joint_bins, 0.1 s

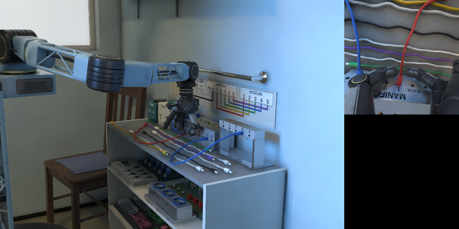R joints 73 98 86 99 81 -87 115, 677 -298 40, 1 0 -100, -2 100 0, 16, tips 0 -21 158, 30 124 157, 0 19 160, -30 124 157. Torso joints 540. Camera -273 -1701 491, 52 83 -21, 85 -53 0

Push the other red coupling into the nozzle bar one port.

129 125 130 130 131 126 129 24 128 128 128 128 128 128 128 128 128 128 128 128 128
